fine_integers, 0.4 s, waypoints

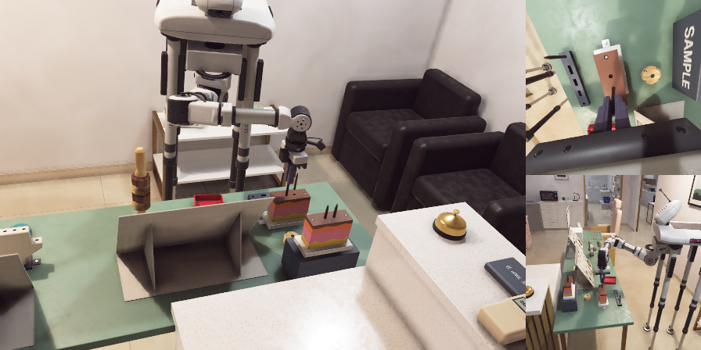R 629 258 173, 0 0 -100, 96 27 0, 7. Base. Camera 1952 -63 1061, -82 14 -55, 9 99 12
62904,25807,17290,-19024,-24978,-14,698,0,0,0

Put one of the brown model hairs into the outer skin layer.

62905,25810,16409,-19025,-24965,-10,26,-8,2,0
